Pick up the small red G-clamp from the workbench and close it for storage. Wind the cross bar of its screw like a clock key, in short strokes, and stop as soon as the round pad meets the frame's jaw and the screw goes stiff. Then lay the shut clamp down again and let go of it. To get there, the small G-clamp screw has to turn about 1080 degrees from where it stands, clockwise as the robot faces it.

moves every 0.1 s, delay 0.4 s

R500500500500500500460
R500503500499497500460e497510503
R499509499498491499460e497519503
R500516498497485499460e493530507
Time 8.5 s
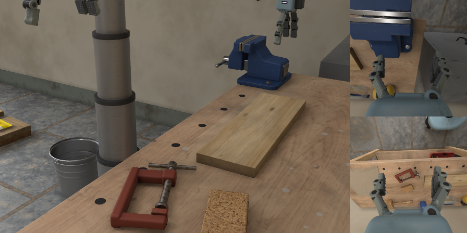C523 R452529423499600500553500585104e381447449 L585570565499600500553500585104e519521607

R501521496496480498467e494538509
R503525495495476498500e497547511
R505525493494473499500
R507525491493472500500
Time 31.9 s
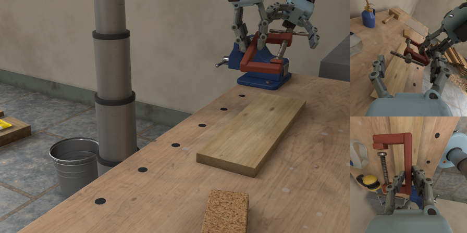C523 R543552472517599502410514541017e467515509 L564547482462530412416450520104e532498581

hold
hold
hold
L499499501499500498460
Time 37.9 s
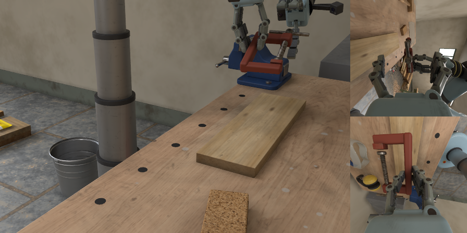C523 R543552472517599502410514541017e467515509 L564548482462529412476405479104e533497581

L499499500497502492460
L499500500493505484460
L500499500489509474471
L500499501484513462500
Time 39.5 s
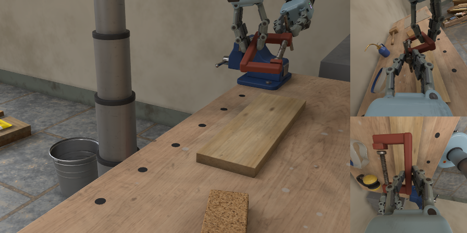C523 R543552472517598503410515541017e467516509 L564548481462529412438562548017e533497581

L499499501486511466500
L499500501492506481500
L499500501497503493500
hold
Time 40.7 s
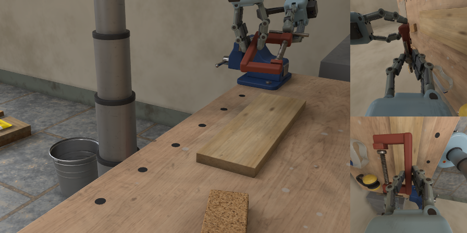C523 R543552472517599503410514541017e467515509 L564548481462530412527594520017e533497581

L499499501523482552540
L499499500523482553540
L499500501523482554531
L500499500523482554500
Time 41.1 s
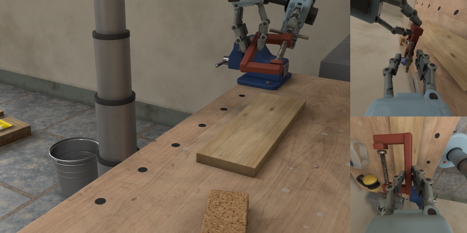C523 R543552472517599502410514541017e467515509 L564548481461529413470586542052e533496580

L499500501523482553500
L499499501522482553500
L499499501523482553500
L500499500523482553500
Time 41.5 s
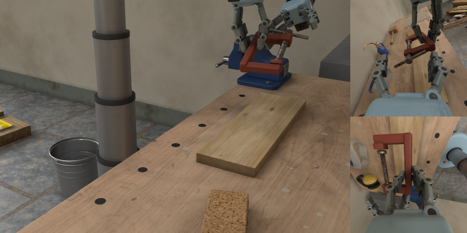C523 R543552472517599502410514541017e467515509 L564548481462530413413521545104e534496580

L499499500522482552500
L499500501521484548500
L499500501518487541500
L500498500510492525500
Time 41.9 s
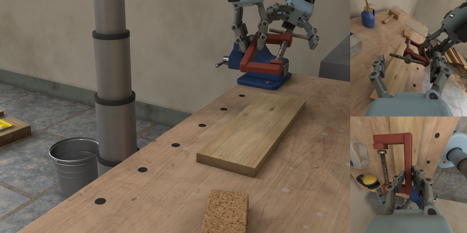C523 R543552472517599502410514541017e467515509 L564548482462529412416450520104e533497581

hold
hold
L499499501500500499500
hold
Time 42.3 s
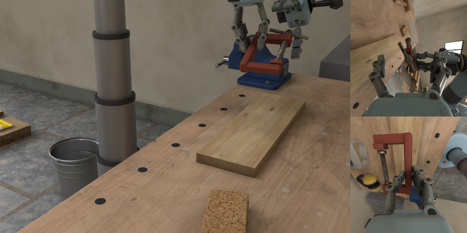C523 R543552472517599502410514541017e467515509 L564548481461530413468407483104e533496580

hold
L500501500499500498460
L500502500499501497460
L500501501498502496460
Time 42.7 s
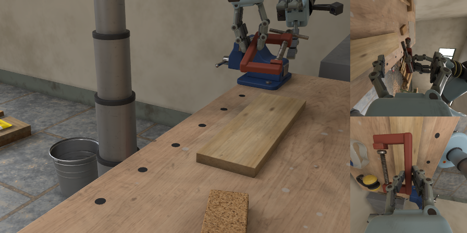C523 R543552472517599502410514541017e467515509 L564548481462529412476405479104e533497581

L500499501498502495460
L500500501498501494460
L499499501497502493460
L499499501493505485460
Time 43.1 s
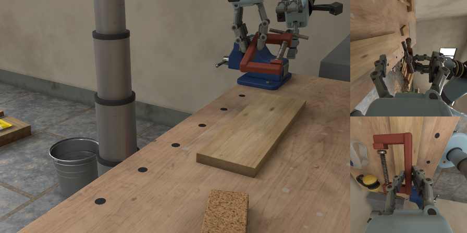C523 R543552472517599502410514541017e467515509 L564548481462529412474406480093e534496580

L500499500489509474464
L499500500484513462500
L498499500481515456500
L498499501484512463500
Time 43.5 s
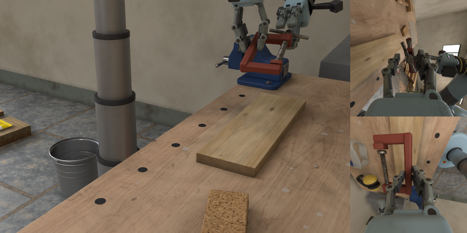C523 R543552472517599502410514541017e467515509 L564548482462529412466407484036e534496580

L498499501489509475500
L499499501492507481500
L499499501493506483500
L499500501493506483500
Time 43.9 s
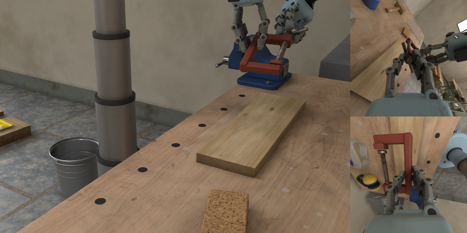C523 R543552472517599502410515541017e467516509 L564548481462530412421440514018e534496580

L499499501492506483500
L499499501493507482500
L499500501493506482500
L499499501493506483500
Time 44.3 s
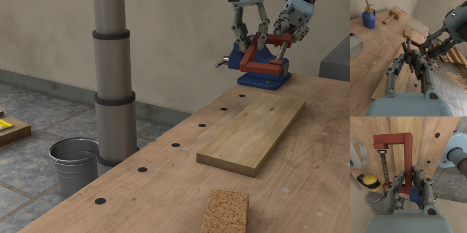C523 R543552472517599502410514541017e467516509 L564548481462530412411463526018e534496580

L499499501493506483500
L499499501493506482500
L499500501492507480500
L499499501487511469500
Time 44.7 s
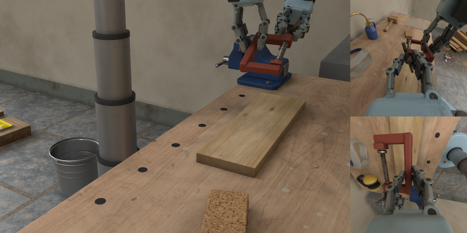C523 R543552472517599502410514541017e467515509 L564549481462529412408493537018e534495580

L500499501482515456500
L499500501479517449500
L500500501478518448500
L500499500479518448500
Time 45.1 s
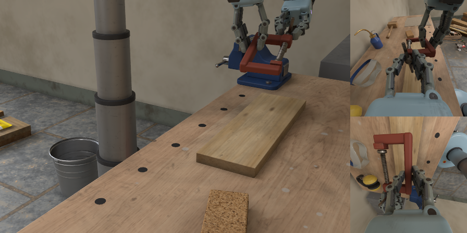C523 R543552472517599502410514541017e467515509 L564548481462529412414524545018e534495580

L500499500480517449500
L500500501482514456500
L500499500485511465500
L500499500490508475500
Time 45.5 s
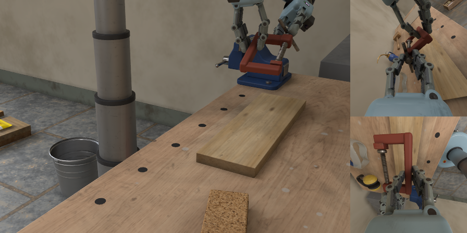C523 R543552472517599503410514541017e467515509 L564549481462528412457579544018e535494579

L501499500493506482500
L500499500494504486500
L500499500495503488500
L500500501496503489500
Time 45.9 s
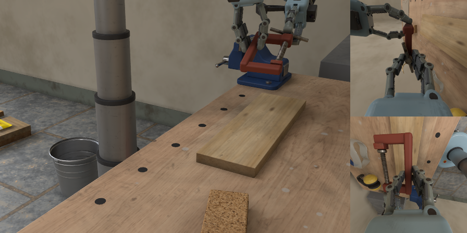C523 R543552472518598503410515541017e467516509 L564549481461529412526595520018e535494579

R499497501500500499500 L499499501500500501500
hold
hold
hold
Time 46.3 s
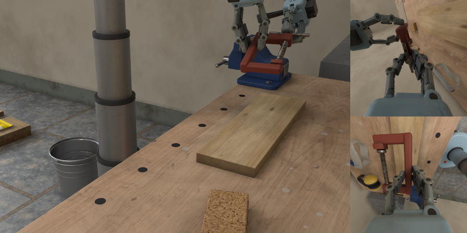C523 R543552472518598502410515542017e466516509 L564548481462528412543590510018e535494579

hold
L500499500500500500520
hold
hold
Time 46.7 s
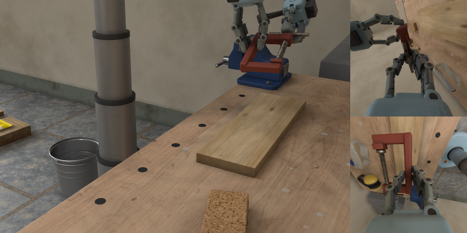C523 R543552472518598502410515542017e466516509 L564548481461528412541590511018e535493579

hold
R499498500
R496499494499499500500 L501498505
R492502486 L503497510
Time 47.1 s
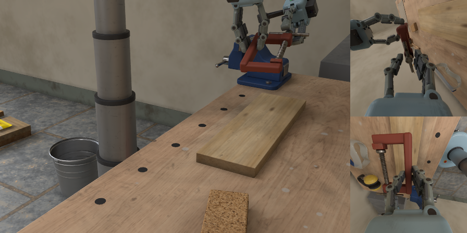C523 R543552472518598502410515542017e466516509 L564548481461528412541590511036e536492579

R485504476498498500500 L505496516
R477506468497498501500 L506493519
R470509460496497501500 L507491523
R465510455496496502500 L509491525
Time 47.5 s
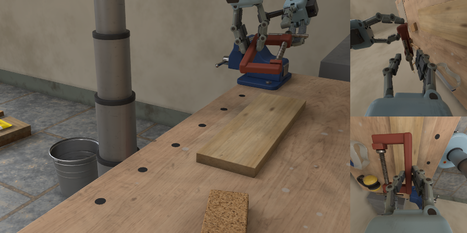C523 R542553470517599502410515541017e466516509 L564548482461529412541590511038e535494580

R461511453496496502500 L509492523
R460511454495496502500 L507493519
R459512455495495503500 L505494514
R458511456495495503500 L503496511
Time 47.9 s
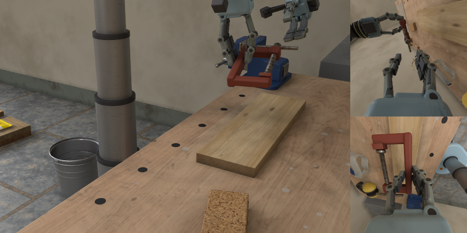C523 R530557453515599499408514536017e457517496 L568545492462529412541590512038e530505589

R458513456495495503500
R458515457495495503500 L500499503
R459517458494495503500
R459518459494495503500
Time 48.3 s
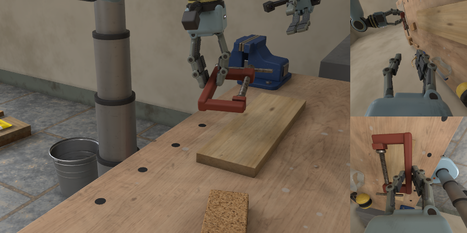C523 R513563434510599494405512528017e444516484 L571543498461529412541590511038e530508593

R460522460494494503500
R462525461494494503500
R466528467495495502500 L500499500
R473529474496497501500
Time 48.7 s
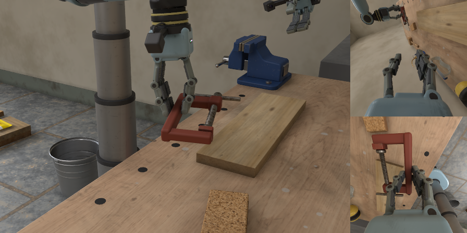C523 R496571416506599488402508520017e433514476 L571543498461528412541590511038e530509593

R482527483497498501500
R490524491
R496519496
R499513500
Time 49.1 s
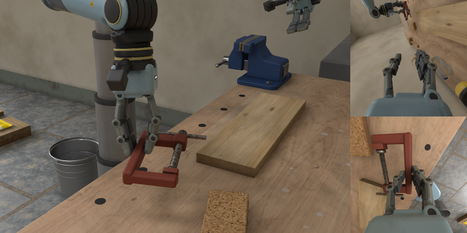C523 R482584401503598483401506512017e430511471 L571543498461528412541590511038e530508593

R501507501
R501504501
hold
hold
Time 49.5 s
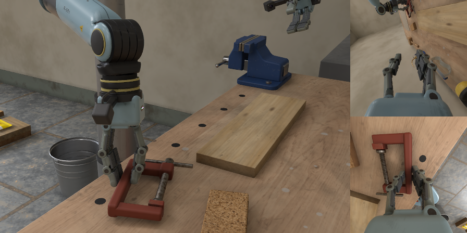C523 R478593398503598482401505511017e433509470 L571543498461528412541590511038e530508593

hold
hold
hold
hold
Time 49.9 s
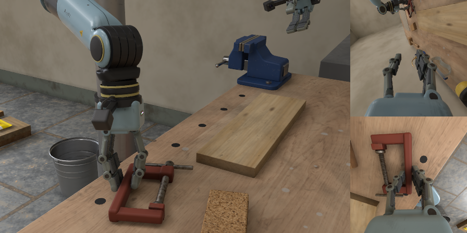C523 R479594398504598481401506512017e435509470 L571542498461528412541590511038e530508593

hold
R500500501500500500500 L501499501
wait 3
R500498500
hold
hold
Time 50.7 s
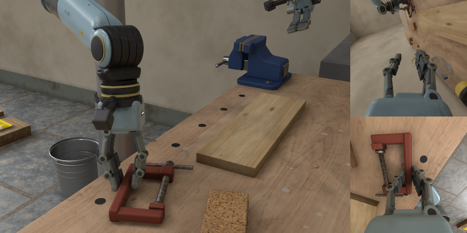C523 R479594399503598481401506512017e435509470 L572542499461528412541590511038e530508593

hold
R500498501
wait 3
R500499500500500500521
hold
hold
R499500501 L500500500
hold
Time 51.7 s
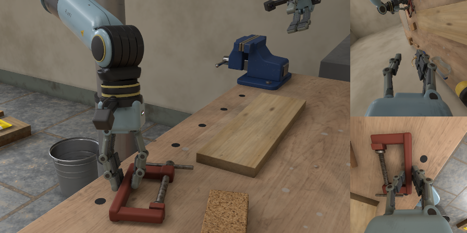C523 R479594399503598481401505512018e435509470 L571542498461528412541590511038e530508593

R499494501
R499486502
R499474503
R499465505500501499500
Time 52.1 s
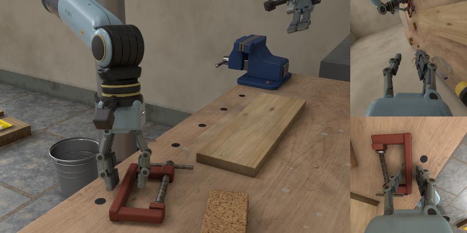C523 R479594399503598481401505512038e435509470 L572542498461528412541590511038e530508593

R499461508
R498462510
R498469509
R499477507
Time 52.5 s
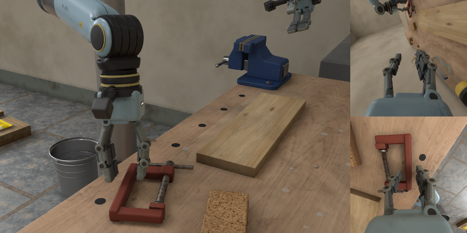C523 R479589399503598481401505512039e430510471 L572542498461528412541591511038e530508593

R499487504
R500495502501499500500
hold
hold
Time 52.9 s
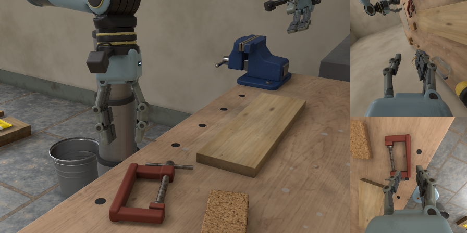C523 R478573403504598480401507513038e420511470 L572542499461528412541591511038e531508593

hold
hold
hold
hold
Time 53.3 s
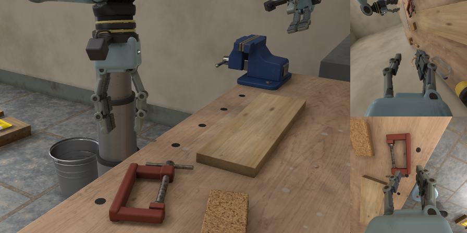C523 R478570404504598481401506512038e419510470 L572542498461528412541591511038e530508593

hold
hold
hold
hold
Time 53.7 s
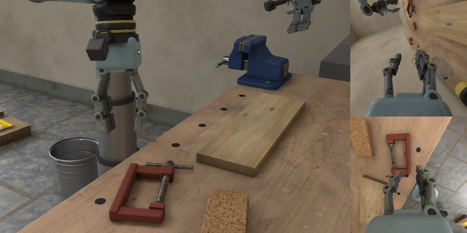C523 R478570404504598482401506512038e419510470 L572542498461528412541590511038e530508593

hold
hold
hold
hold
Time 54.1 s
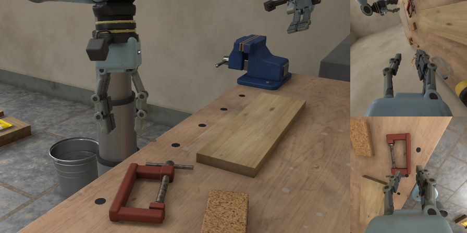C523 R478570404504598482401506512038e419510470 L572542498461528412541590511038e530508593

done
